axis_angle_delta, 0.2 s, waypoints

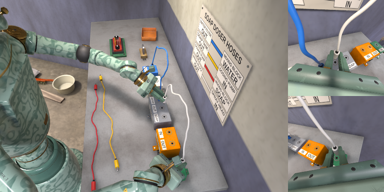R 708 -330 968, 71 45 -54, 54 -84 0, 16. L 710 -7 974, 71 -45 -54, -55 -84 -1, 16. Base. Camera 524 -644 1690, 10 68 -73, 99 -15 0

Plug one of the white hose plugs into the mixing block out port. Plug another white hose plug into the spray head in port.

right position: 0.0 0.0 0.0; gripper: 0.0
left gripper: 0.0
